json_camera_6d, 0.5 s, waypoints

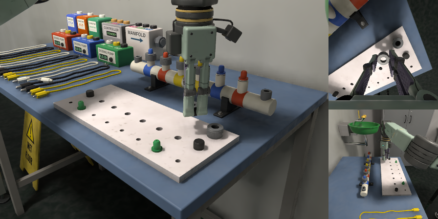R 54 -14 565, 2 90 43, 21 42 -88, 29. Base. Camera 1099, -2 -90 -43
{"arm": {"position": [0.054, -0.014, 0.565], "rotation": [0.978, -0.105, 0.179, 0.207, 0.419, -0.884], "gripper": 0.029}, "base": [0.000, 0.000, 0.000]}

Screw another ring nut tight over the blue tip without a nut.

{"arm": {"position": [0.075, -0.097, 0.566], "rotation": [0.380, -0.404, 0.832, 0.925, 0.148, -0.351], "gripper": 0.022}, "base": [0.000, 0.000, 0.000]}
